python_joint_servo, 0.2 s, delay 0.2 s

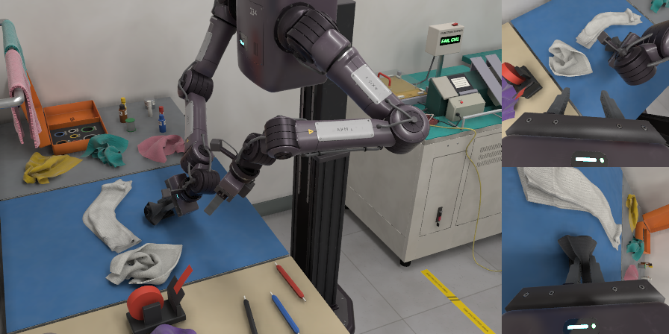R joints 32 -2 -85 64 -16 -106 73, 410 -11 827, 41 -65 -64, 11 -66 74, 15. L joints -40 45 24 132 -63 -20 47, 343 250 976, 40 -40 -82, -71 -71 0, 59. Torso joints 853. Base. Camera 734 1334 1744, -36 -79 -50, -91 41 -1
right.servo_j([0.552, -0.032, -1.479, 1.112, -0.286, -1.854, 1.280])
right.gripper.move(0.015)
left.servo_j([-0.699, 0.791, 0.420, 2.304, -1.103, -0.352, 0.825])
left.gripper.move(0.059)
torso.move(0.853)
base.move(0.000, 0.000, 0.000)

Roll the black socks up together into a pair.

right.servo_j([0.556, -0.066, -1.493, 1.060, -0.277, -1.843, 1.284])
right.gripper.move(0.030)
left.servo_j([-0.698, 0.792, 0.419, 2.304, -1.103, -0.353, 0.825])
